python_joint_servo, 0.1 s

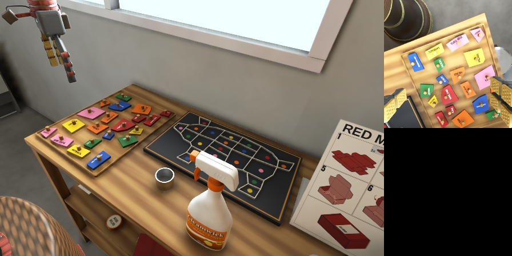R joints -49 8 22 98 0 52 53, 383 403 1141, 0 0 -100, 8 100 0, 131. Torso joints 311. Base. Camera 216 -310 1450, 57 54 -63, 72 -69 6
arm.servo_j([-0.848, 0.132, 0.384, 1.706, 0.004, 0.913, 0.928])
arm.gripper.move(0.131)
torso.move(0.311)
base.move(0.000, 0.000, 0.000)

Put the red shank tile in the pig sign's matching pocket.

arm.servo_j([-0.770, 0.199, 0.383, 1.644, -0.002, 0.901, 1.011])
arm.gripper.move(0.092)
